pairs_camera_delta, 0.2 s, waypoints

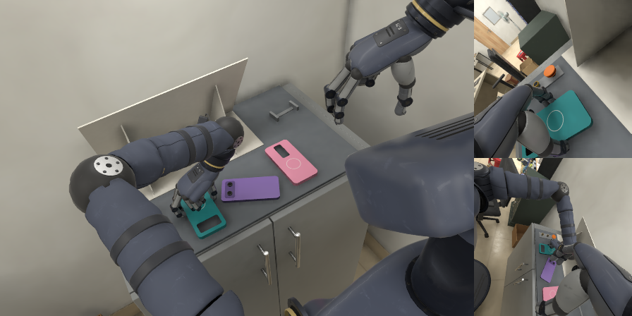R 202 -73 550, 12 68 72, -99 8 10, 77, tips 15 1 124, 24 93 125, 6 93 126, -10 40 66, -22 39 59. L -98 113 901, 12 69 72, 88 -41 25, 70, tips 15 -6 125, 24 -91 125, 7 -91 125, -10 -40 60, -21 -40 54. Base. Camera 739, -12 -68 -72

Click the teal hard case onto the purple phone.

R: position x=+0 y=-1 z=+0 rotation rx=+0.3 ry=+0.2 rz=-0.3 grip=-1 thumb thumb_x=+0 thumb_y=+0 thumb_z=+0 index index_x=+0 index_y=+0 index_z=+0 middle middle_x=+0 middle_y=-1 middle_z=+0 ring ring_x=+0 ring_y=+0 ring_z=-1 little little_x=+0 little_y=+0 little_z=+0 | L: position x=+0 y=-2 z=-2 rotation rx=+0.2 ry=-0.6 rz=+0.0 grip=-14 thumb thumb_x=+1 thumb_y=-17 thumb_z=-1 index index_x=+0 index_y=+9 index_z=+0 middle middle_x=+0 middle_y=+8 middle_z=-1 ring ring_x=+0 ring_y=-1 ring_z=-3 little little_x=+0 little_y=-1 little_z=-2 | base forward=+0 left=+0 turn_left=+0.0
